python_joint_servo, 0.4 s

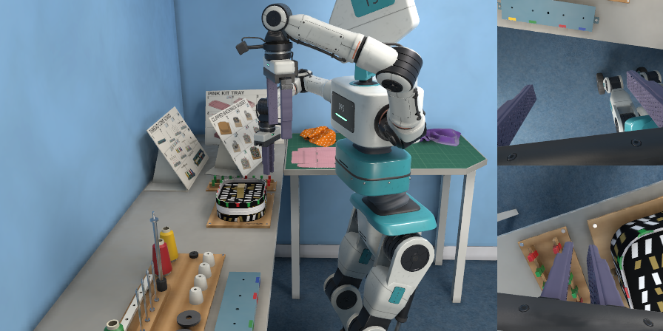R joints 102 81 -111 131 85 -81 -87, 324 -331 100, 0 0 -100, 68 73 0, 21. L joints 150 43 -124 76 -53 111 -153, 431 330 463, 0 0 -100, 0 -100 0, 128. Torso joints 375. Base. Camera 705 1496 790, -15 -93 -34, -98 18 -4
right.servo_j([1.773, 1.412, -1.942, 2.283, 1.482, -1.421, -1.525])
right.gripper.move(0.021)
left.servo_j([2.621, 0.749, -2.159, 1.321, -0.921, 1.945, -2.670])
left.gripper.move(0.128)
torso.move(0.375)
base.move(0.000, 0.000, 0.000)

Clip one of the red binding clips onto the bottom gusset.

right.servo_j([1.719, 1.504, -1.962, 2.256, 1.425, -1.378, -1.943])
